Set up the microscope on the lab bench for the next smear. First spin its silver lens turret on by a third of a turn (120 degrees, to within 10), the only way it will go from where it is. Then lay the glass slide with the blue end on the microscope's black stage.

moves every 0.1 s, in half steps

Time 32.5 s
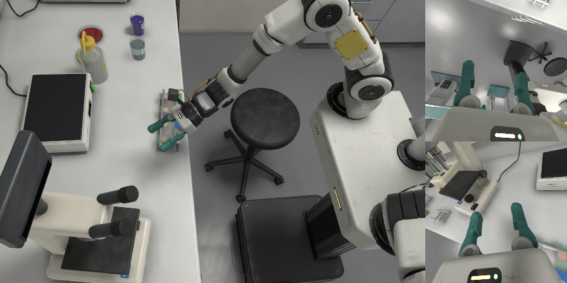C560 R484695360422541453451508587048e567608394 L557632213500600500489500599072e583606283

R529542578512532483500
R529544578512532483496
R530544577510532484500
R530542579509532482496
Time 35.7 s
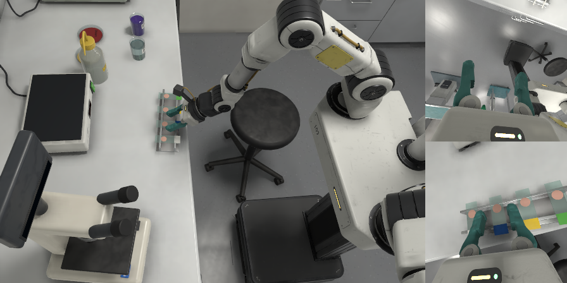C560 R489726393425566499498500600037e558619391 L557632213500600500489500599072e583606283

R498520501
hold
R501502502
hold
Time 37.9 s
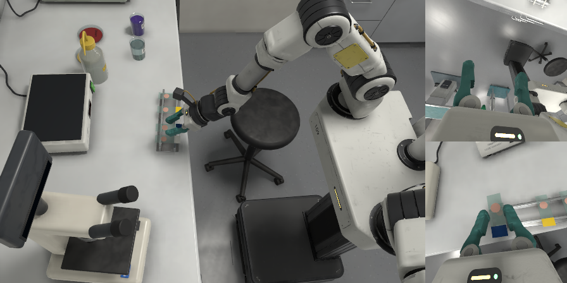C560 R490712377425566495493500600025e567609383 L557632213500600500489500599072e583606283

R510462400500490500500
R512462402498490501500
R510462400498490501500
R504464402500490500500
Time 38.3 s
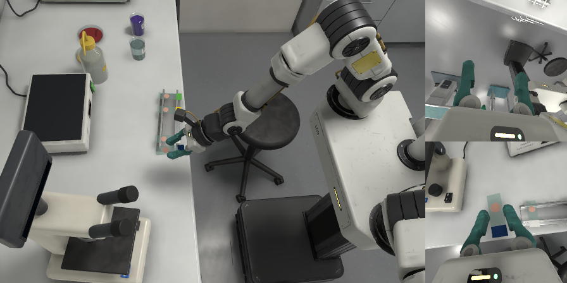C560 R492704355425566489486500599025e574605373 L557632213500600500489500599072e583606283

R496468399500488500500
R489472400500488500500
R485474401500488500500
R483474402498490501500
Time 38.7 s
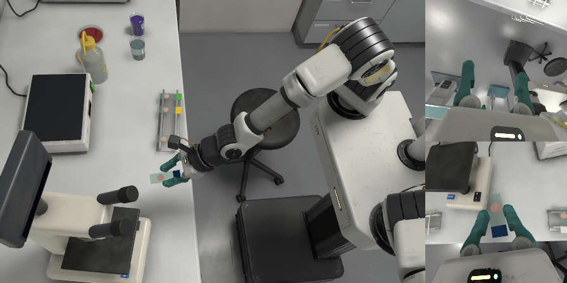C560 R490698333427566483477500597025e579607361 L557632213500600500489500599072e583606283

R483474402500490503500
R485474403501490502500
R485476411500490500500
R489480434498492501500
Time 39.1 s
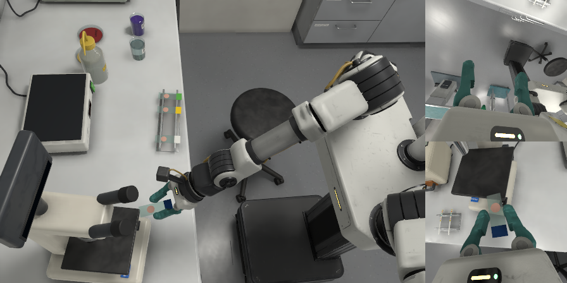C560 R486693311429566477470500595025e584615347 L557632213500600500489500599072e583606284

R494488461
R497494481498498501500
R501496494
hold
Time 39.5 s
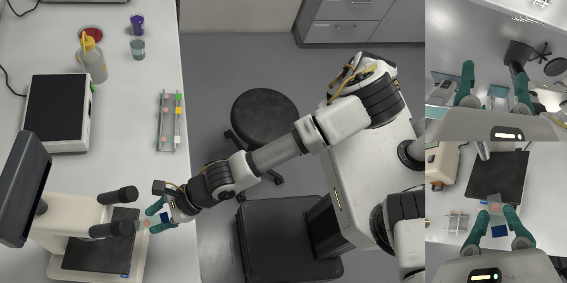C560 R485692305429565475468500595025e585618344 L557632213500600500489500599072e583606284

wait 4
R501498504
hold
R501498504
hold
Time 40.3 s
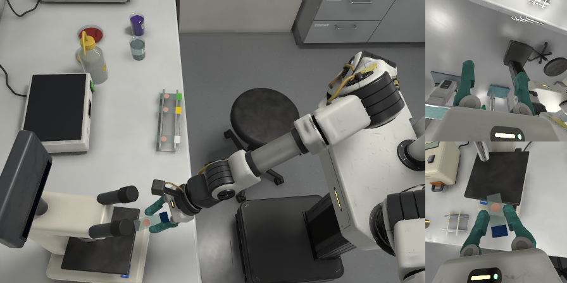C560 R485692305429565475468500595025e585618344 L557632213500600500489500599072e583606284

hold
R481502495
R456508488
R439512483
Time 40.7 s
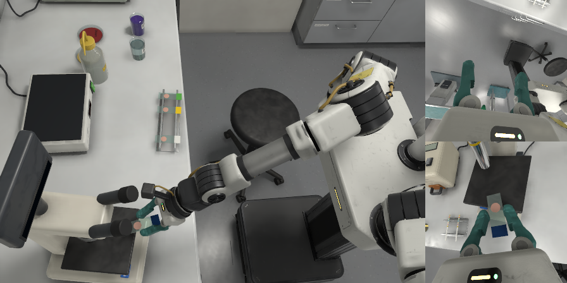C560 R478693303429566476468500595025e582623342 L558632213500600500489500599072e583606284

R434514480
R438512482
R446512485
R465512490
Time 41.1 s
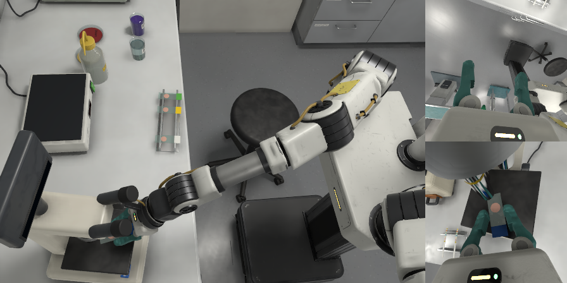C560 R465697299429566476468500595025e572639341 L557632213500600500489500599072e583606284

R483512496
R493512501
R497512500500500500513
R498508501
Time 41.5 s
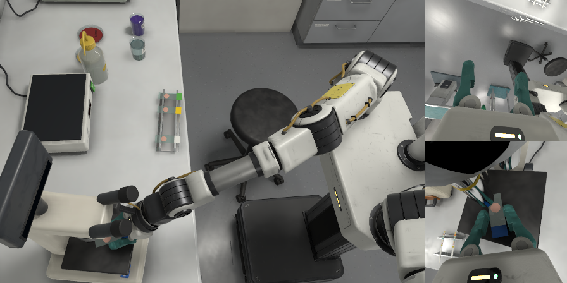C560 R463700298429566476468500595025e569645342 L557632213500600500489500599072e583606284

hold
hold
hold
hold
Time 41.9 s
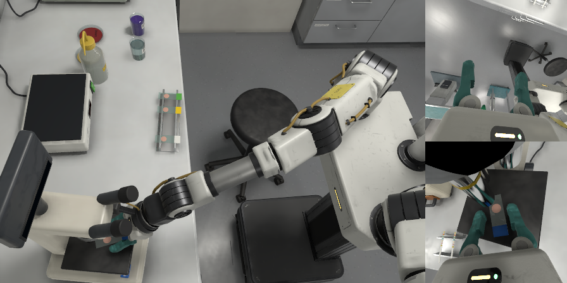C560 R463700298429566476468500595038e569645342 L558632213500600500489500599072e583606284

R501500504
hold
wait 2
R512484508
R526470512500500500508
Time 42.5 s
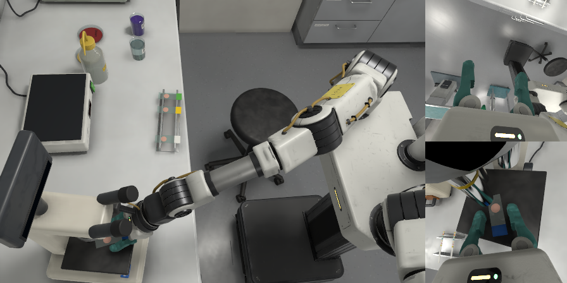C560 R463699298429566476468500595038e570644342 L557632213500600500489500599072e583606284

R545468517
R562472521500500500519
R580474527
R591476531500500500528
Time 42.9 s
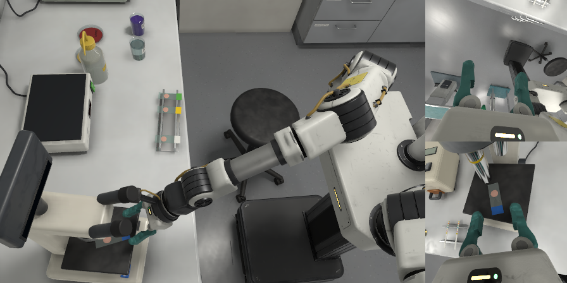C560 R476693302428565475468500595057e580626342 L557632213500600500489500599072e583606284

R592480532
R585482530502500499504
R566486523
R545490517
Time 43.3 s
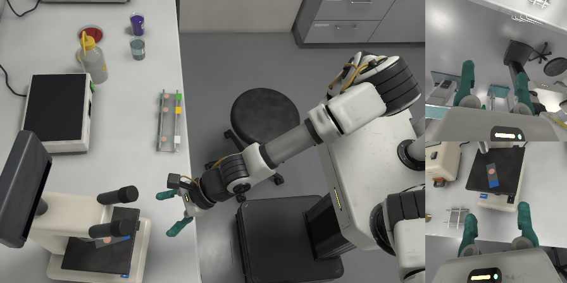C560 R493689308428565475467500594072e591611347 L558632213500600500489500599072e583606283

R523496509
hold
R503498503
hold
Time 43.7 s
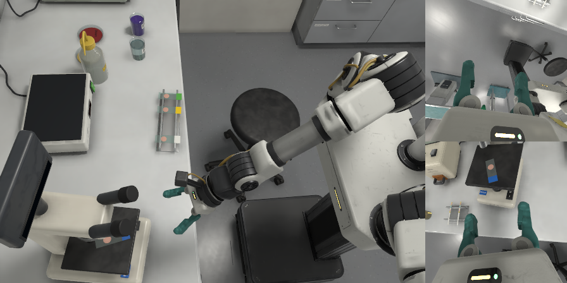C560 R496689309429566476467500595072e593610347 L557632213500600500489500599072e583606283

hold
R503498503
hold
hold
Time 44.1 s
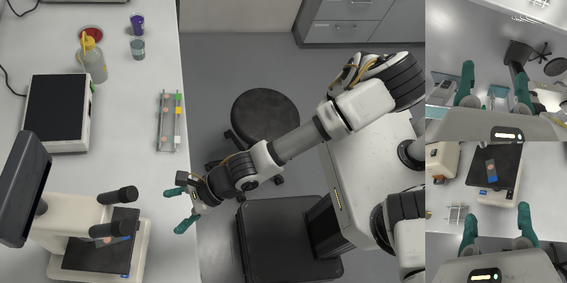C560 R496689309429566476467500595072e593610347 L557632213500600500489500599072e583606283

hold
hold
hold
hold
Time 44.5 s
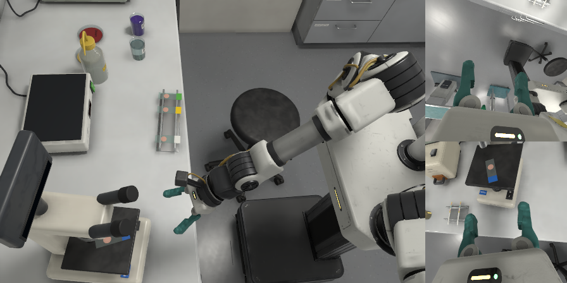C560 R496689309429566476467500595072e593610347 L557632213500600500489500599072e583606283

done
